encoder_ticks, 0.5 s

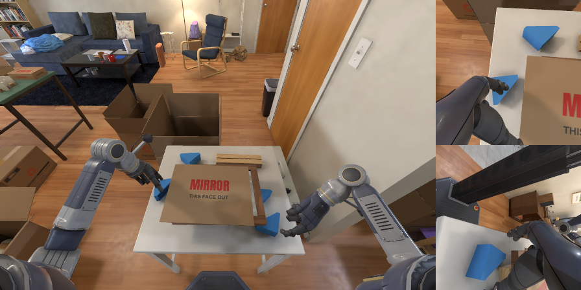R joints 86 47 -86 95 93 -108 -141, 324 -256 117, 26 40 -88, -83 56 1, 96, tips 15 -9 124, 23 102 126, 6 103 126, -10 40 66, -21 39 60. L joints 60 42 -63 96 51 -100 56, 447 228 143, -34 -56 -76, -71 -38 59, 96, tips 15 12 123, 24 -106 124, 6 -106 125, -10 -40 66, -21 -39 60. Torso joints 604. Base. Head 0 46. Camera 114 -1 707, 70 0 -72, 0 -100 0
3031,2587,1067,3127,3107,822,445,96,15,-9,124,23,102,126,6,103,126,-10,40,66,-21,39,60,2726,2529,1334,3136,2623,911,2683,96,15,12,123,24,-106,124,6,-106,125,-10,-40,66,-21,-39,60,604,0,0,2048,2048,2569

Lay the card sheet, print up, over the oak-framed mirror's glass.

2999,2625,1003,3083,3128,863,356,96,15,-9,124,23,102,126,6,103,126,-10,40,66,-21,39,60,2817,2495,1153,3313,2406,1034,2529,96,15,12,123,24,-106,124,6,-106,126,-10,-40,66,-21,-38,59,605,0,0,2048,2048,2569
